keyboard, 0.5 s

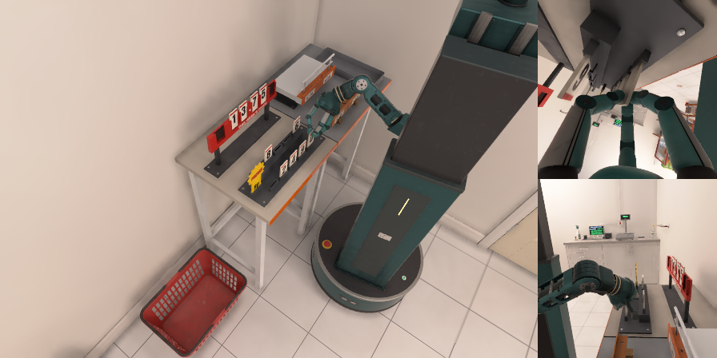R 200 1001 941, -44 68 -58, 80 0 -60, 4, tips 0 -14 153, 8 4 151, -7 4 152. Base. Camera 1086, 3 81 59, 100 -3 0

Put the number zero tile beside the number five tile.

> a29 r83 w27 j1 thumb 0 7 -4 index -8 -4 -6 middle 9 -6 -7
